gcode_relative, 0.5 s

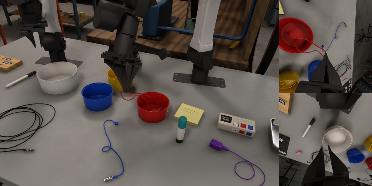R 204 -268 148, 12 2 -99, -54 84 -5, 17. L 341 84 110, 46 -10 -88, 72 -54 43, 0. Camera 828 221 456, -80 -16 -58, -21 98 2

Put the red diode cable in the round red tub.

T1 G91 G1 X0.0 Y-0.1 Z0.0
T2 G91 G1 X-17.8 Y49.5 Z-21.2 A-13.1 B-0.8 C34.6 S0.0
